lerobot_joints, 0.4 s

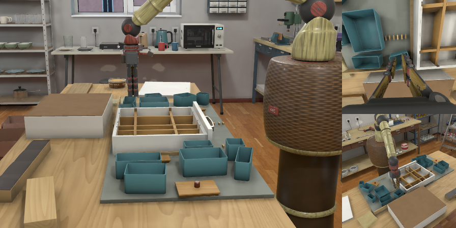R joints 38 51 23 56 0 50 -17, 620 -452 136, -1 1 -100, 35 94 1, 18. Torso joints 364. Base. Camera 1141 1200 509, -38 -89 -27, -92 39 0
{"j1.pos": 37.6, "j2.pos": 50.9, "j3.pos": 23.4, "j4.pos": 56.4, "j5.pos": 0.3, "j6.pos": 49.6, "j7.pos": -17.3, "grip.pos": 13, "t1.pos": 363.9, "forward.pos": 0.0, "left.pos": 0.0, "turn_left.pos": 0.0}

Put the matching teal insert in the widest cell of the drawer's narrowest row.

{"j1.pos": 42.2, "j2.pos": 61.9, "j3.pos": 17.8, "j4.pos": 45.4, "j5.pos": 0.1, "j6.pos": 54.9, "j7.pos": -21.4, "grip.pos": 13, "t1.pos": 363.9, "forward.pos": 0.1, "left.pos": 0.1, "turn_left.pos": 0.0}
